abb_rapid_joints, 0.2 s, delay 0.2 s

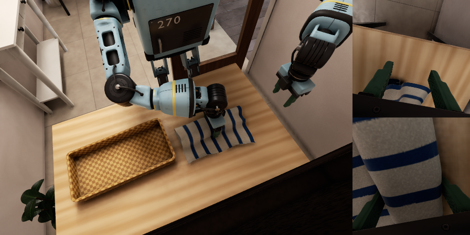R joints 83 12 -85 85 66 -87 -19, 463 -7 15, 0 1 -100, -100 -2 0, 86. L joints 110 47 -99 99 -90 82 -37, 499 251 141, 0 0 -100, 100 1 0, 58. Torso joints 469. Base. Camera 769 -212 736, -48 10 -87, 32 95 -7
T_ROB_R: MoveAbsJ [83.2,12.0,-85.0,84.5,65.7,-86.7,-18.9], vmax, fine, tool0;
T_ROB_R: g_MoveTo 85.9;
T_ROB_L: MoveAbsJ [109.7,46.9,-98.6,99.4,-90.1,82.3,-37.0], vmax, fine, tool0;
T_ROB_L: g_MoveTo 58.2;
Set_torso [469.0];
Set_base [0.0,0.0,0.0];

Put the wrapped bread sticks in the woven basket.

T_ROB_R: MoveAbsJ [83.2,11.9,-85.0,84.4,65.7,-86.8,-19.0], vmax, fine, tool0;
T_ROB_R: g_MoveTo 79.9;
Set_base [-0.1,-0.1,0.0];
